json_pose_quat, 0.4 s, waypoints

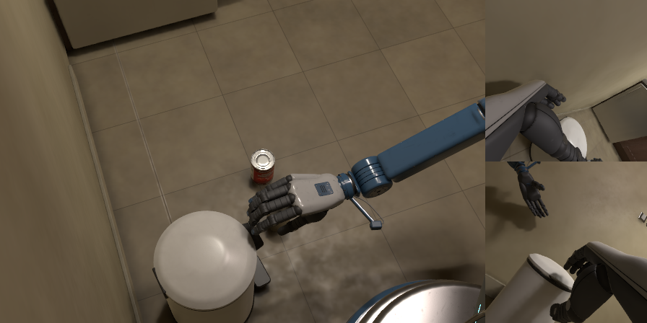R 566 -136 370, 54 53 -65, 46 46 76, 90, tips 21 11 177, 30 122 178, 6 122 178, -18 123 173, -39 126 155. L 549 232 624, 33 -88 -33, -86 -43 27, 136, tips 21 15 175, 30 -148 177, 6 -149 178, -18 -150 173, -40 -147 146. Camera 395 388 1734, 20 -43 -88, -90 -43 0
{"right": {"position": [0.566, -0.136, 0.370], "rotation": [0.163, 0.349, 0.839, 0.385], "gripper": 0.090, "thumb": [0.021, 0.011, 0.177], "index": [0.030, 0.122, 0.178], "middle": [0.006, 0.122, 0.178], "ring": [-0.018, 0.123, 0.173], "little": [-0.039, 0.126, 0.155]}, "left": {"position": [0.549, 0.232, 0.624], "rotation": [0.396, 0.730, -0.360, 0.425], "gripper": 0.136, "thumb": [0.021, 0.015, 0.175], "index": [0.030, -0.148, 0.177], "middle": [0.006, -0.149, 0.178], "ring": [-0.018, -0.150, 0.173], "little": [-0.040, -0.147, 0.146]}}

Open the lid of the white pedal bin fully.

{"right": {"position": [0.587, -0.118, 0.371]}}
